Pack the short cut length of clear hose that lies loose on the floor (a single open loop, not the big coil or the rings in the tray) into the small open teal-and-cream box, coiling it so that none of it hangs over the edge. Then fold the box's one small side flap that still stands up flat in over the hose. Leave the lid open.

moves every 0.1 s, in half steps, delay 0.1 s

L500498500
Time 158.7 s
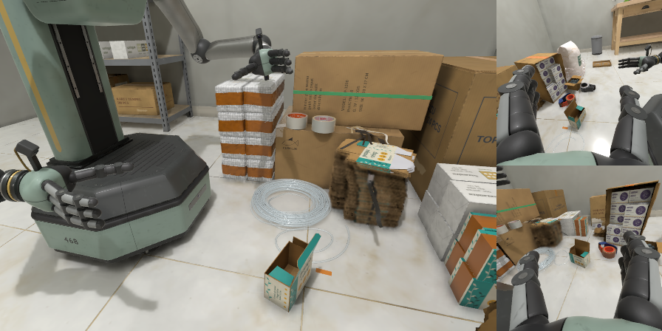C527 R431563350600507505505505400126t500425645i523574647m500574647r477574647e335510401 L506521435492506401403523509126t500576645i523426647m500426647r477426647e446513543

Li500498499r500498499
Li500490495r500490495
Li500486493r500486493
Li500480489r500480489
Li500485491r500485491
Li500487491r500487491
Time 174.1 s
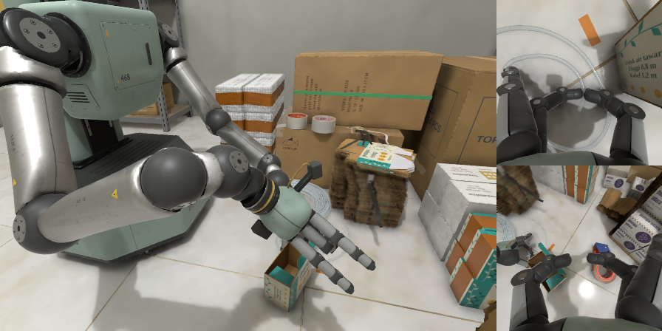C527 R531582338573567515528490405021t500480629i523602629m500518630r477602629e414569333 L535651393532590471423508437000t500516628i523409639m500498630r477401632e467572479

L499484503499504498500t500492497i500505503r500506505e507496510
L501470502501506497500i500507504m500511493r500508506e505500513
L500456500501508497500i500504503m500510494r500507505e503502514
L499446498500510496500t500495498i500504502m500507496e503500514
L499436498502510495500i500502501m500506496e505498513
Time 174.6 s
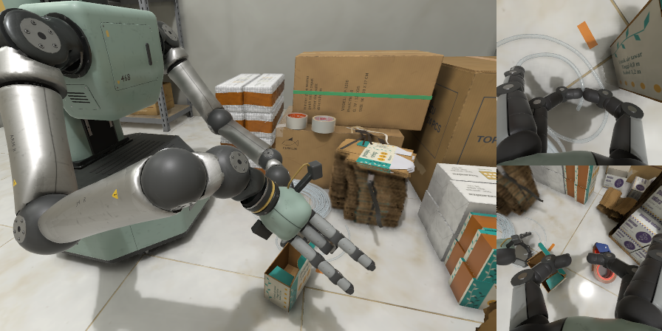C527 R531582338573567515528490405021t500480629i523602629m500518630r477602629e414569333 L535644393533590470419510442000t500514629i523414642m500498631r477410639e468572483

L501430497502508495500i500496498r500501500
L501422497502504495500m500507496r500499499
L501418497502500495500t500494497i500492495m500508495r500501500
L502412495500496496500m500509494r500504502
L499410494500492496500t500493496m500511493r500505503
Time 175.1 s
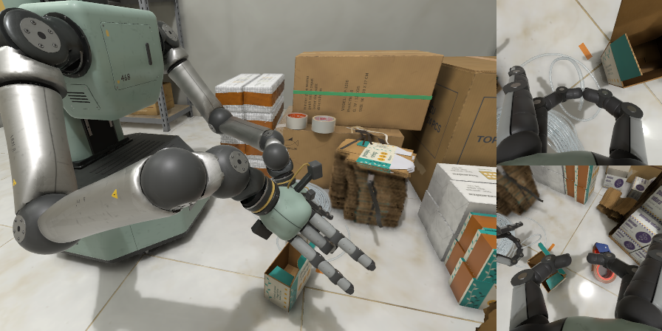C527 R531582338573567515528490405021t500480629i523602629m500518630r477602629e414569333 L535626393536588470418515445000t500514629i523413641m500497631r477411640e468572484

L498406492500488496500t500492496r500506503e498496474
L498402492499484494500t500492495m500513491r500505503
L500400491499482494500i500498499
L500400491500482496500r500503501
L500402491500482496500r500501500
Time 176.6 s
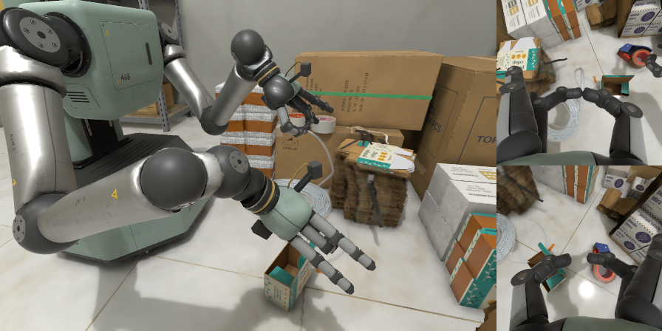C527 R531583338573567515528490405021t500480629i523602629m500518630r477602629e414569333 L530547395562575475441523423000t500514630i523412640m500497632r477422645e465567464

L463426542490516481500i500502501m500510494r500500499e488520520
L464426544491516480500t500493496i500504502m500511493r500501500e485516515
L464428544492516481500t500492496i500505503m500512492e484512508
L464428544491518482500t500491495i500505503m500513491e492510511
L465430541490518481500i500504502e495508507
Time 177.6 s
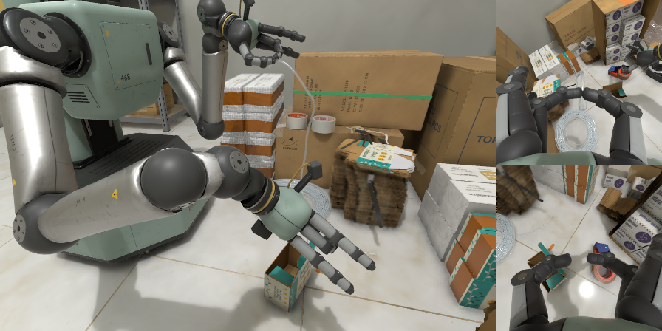C527 R531582338573567515528490405021t500480629i523602629m500518630r477602629e414569333 L513511415570546446430533437000t500514630i523419644m500498632r477422645e461571467

L490482512497504495500r500498499e504496500
L495490507i500498499m500508495r500497498e504498503
Lr500497498e501500502
Li500498499
hold
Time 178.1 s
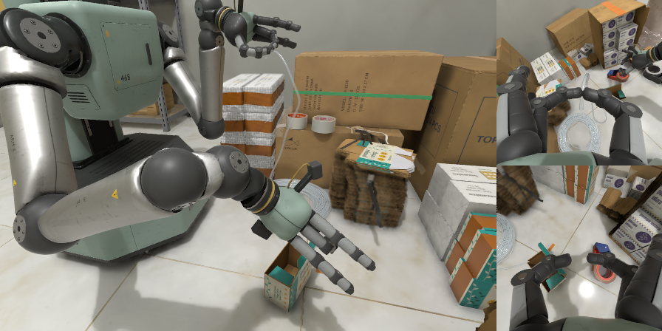C527 R531582338573567515528490405021t500480629i523602629m500518630r477602629e414569333 L511508417570543443429534439000t500514630i523420644m500498632r477420644e462571467

Li500499499r500499500
hold
hold
hold
hold
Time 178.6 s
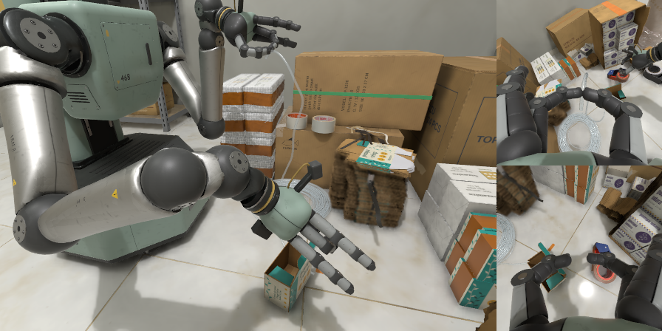C527 R531582338573567514528490405021t500480629i523602629m500518630r477602629e414569333 L511508417570543443429534438000t500514630i523418643m500498632r477418643e462571467

hold
hold
hold
hold
hold
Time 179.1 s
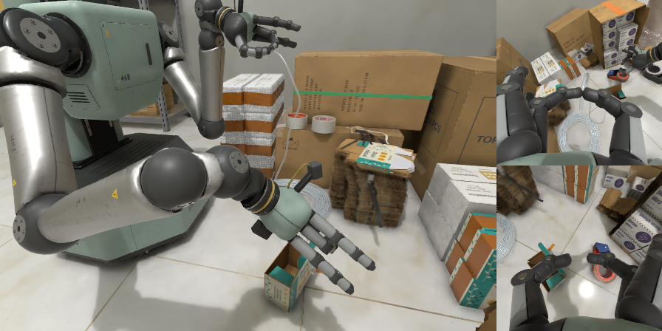C527 R531583338573567515528490405021t500480629i523602629m500518630r477602629e414569333 L511508417570543443429534438000t500514630i523418643m500498632r477418643e462571467

hold
hold
hold
hold
hold
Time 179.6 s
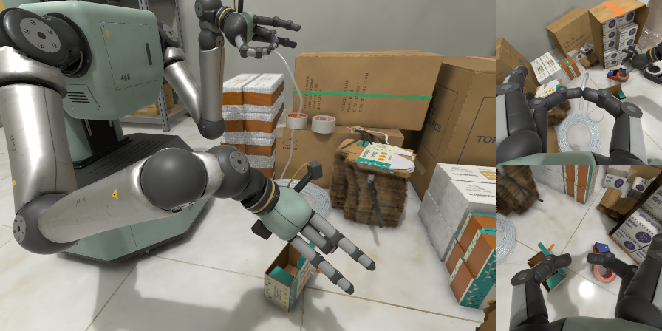C527 R531583338573567515528490405021t500480629i523602629m500518630r477602629e414569333 L511508417570543443429534438000t500514630i523418643m500498632r477418643e462571467

Le506498508
Le517496520
Le525494530
L504498507496498502500e525494534
L512498519488490507500e518500534
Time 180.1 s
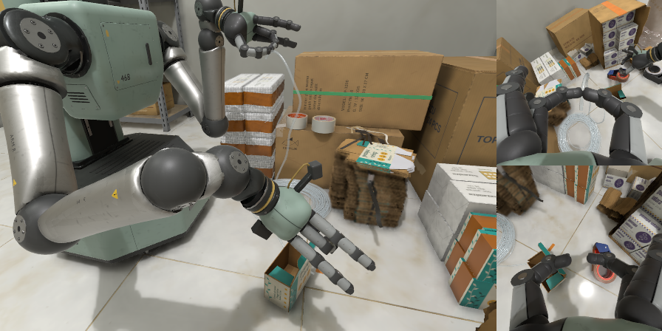C527 R531583338573567515528490405021t500480629i523602629m500518630r477602629e414569333 L511508417570543443429534438000t500514630i523418643m500498632r477418643e465570471

L519500528479486511500e502508526
L522502529475484513500e493512517
L519500528475484513500
L519500526473484514500
L518502525473484514500
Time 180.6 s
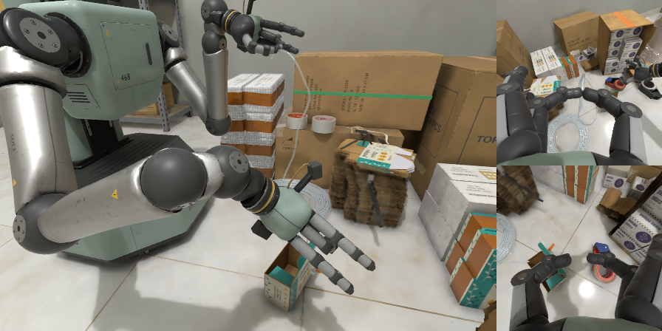C527 R531583338573567515528490405021t500480629i523602629m500518630r477602629e414569333 L517508424573540444436513425000t500514630i523418643m500498632r477418643e466572477

L514504522474486516500
L511502521476486515500
L509502518476486515500
L510504515475486518500
L507504512474486519500
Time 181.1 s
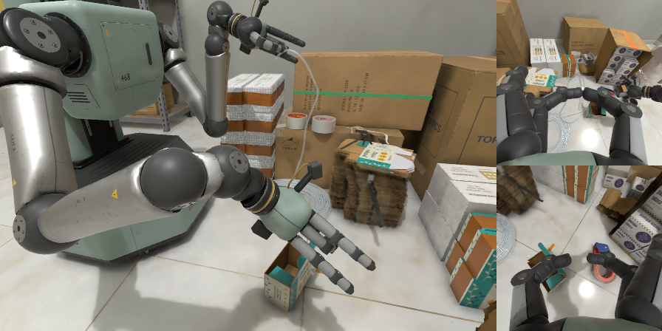C527 R531582338573567515528490405021t500480629i523602629m500518630r477602629e414569333 L521510429574538445447484417000t500514630i523418643m500498632r477418643e463574478

L505504509475486518500
L501504506475486518500
L499504503475488518500e503502514
L498506501475488518500t500494497
L497510499475488520500i500502501r500502501
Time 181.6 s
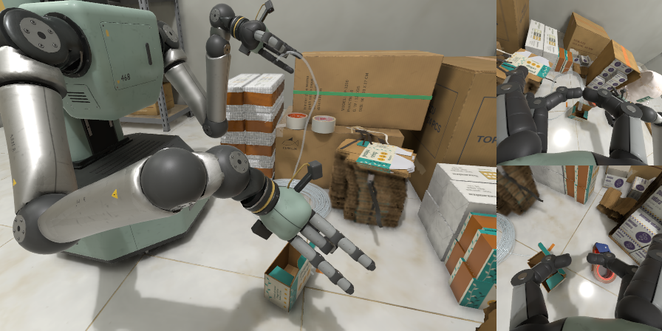C527 R531583338573567515528490405021t500480629i523602629m500518630r477602629e414569333 L522511431574538445462456418000t500514630i523418643m500498632r477418643e463575481

L495516498474490523500t500495497i500501501r500501501e497504511
L492520498475490525500
L491524496476490527500t500494496m500509494e498504513
L487526493477490528500t500495497m500508495e499502514
L487528493477490530500t500494496i500501500m500509494e498502513
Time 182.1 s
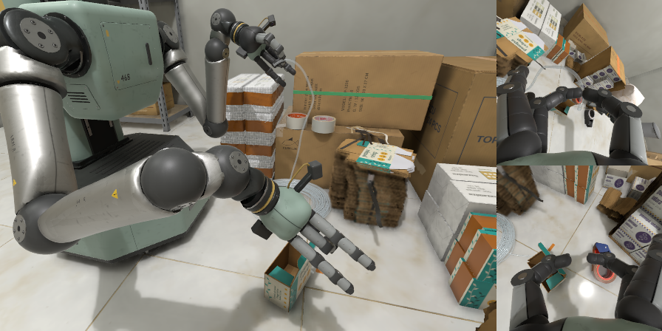C527 R531583338573567515528490405021t500480629i523602629m500518630r477602629e414569333 L520516430571541443481433428000t500514630i523419644m500498632r477419644e463576484

L485532490477490533500t500493496i500502501m500510493e497504511
L485536488478492535500i500502501m500512492r500501500e491506505
L481538485478492536500t500492495i500502501e490506503
L478538484478490536500r500501500e492506506
L476542481479490538500t500493496m500510493r500502501e496506509
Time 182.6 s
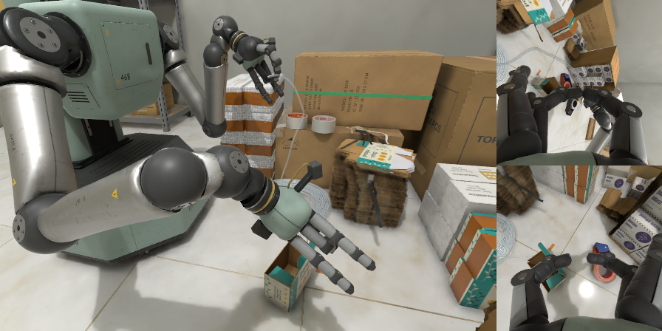C527 R531582338573567514528490405021t500480629i523602629m500518630r477602629e414569333 L516526426562550439511418443000t500514630i523421645m500498632r477420644e461577486

L475540479479490538500m500511492e494506506
L479532482484492533500t500492495m500512492e497502504
L488518490491496518500t500491495m500513491e499500503
hold
Lt500493496i500501500m500511493r500501500
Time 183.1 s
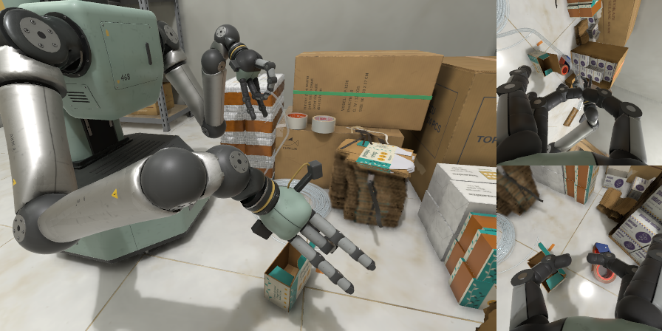C527 R531582338573567514528490405021t500480629i523602629m500518630r477602629e414569333 L510535421551557435540418458000t500513630i523422645m500498632r477422645e460578488

Lt500495497m500508495
Li500499499r500498499
Li500497499r500497498
Li500496499r500496498
Li500497499
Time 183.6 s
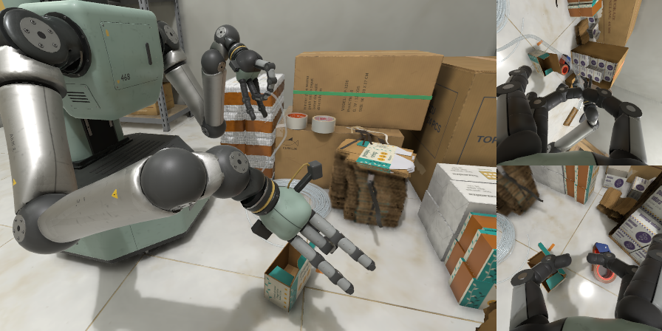C527 R531583338573567515528490405021t500480629i523602629m500518630r477602629e414569333 L510535421551557436540418458000t500514630i523421644m500498632r477421644e460578488

Lr500498499
Li500499499
hold
Lr500499500
hold
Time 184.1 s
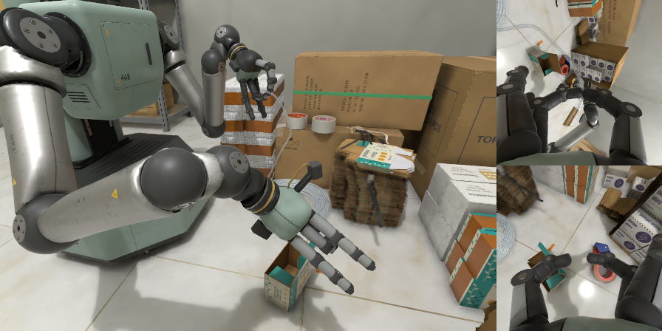C527 R531583338573567515528490405021t500480629i523602629m500518630r477602629e414569333 L510535421551557436539418458000t500514630i523418643m500498632r477419643e460578488

hold
hold
hold
hold
hold
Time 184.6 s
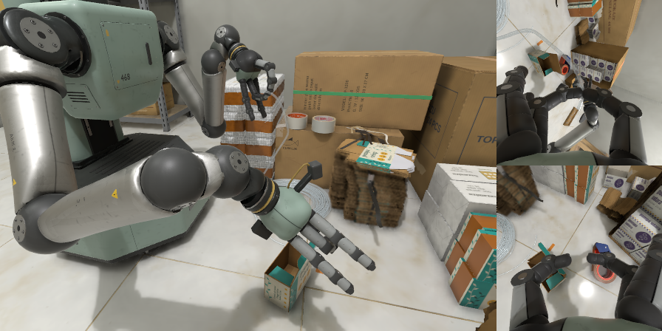C527 R531582338573567515528490405021t500480629i523602629m500518630r477602629e414569333 L510535421551557436539418458000t500514630i523418643m500498632r477418643e460578488

hold
hold
hold
hold
hold
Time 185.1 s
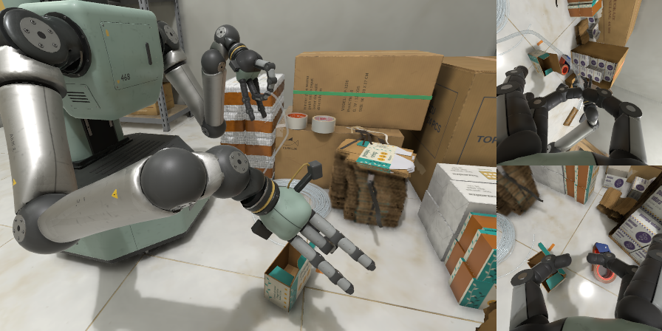C527 R531582338573567515528490405021t500480629i523602629m500518630r477602629e414569333 L510535421551557436539418458000t500514630i523418643m500498632r477418643e460578488

hold
hold
hold
hold
Rt500499501m500501502
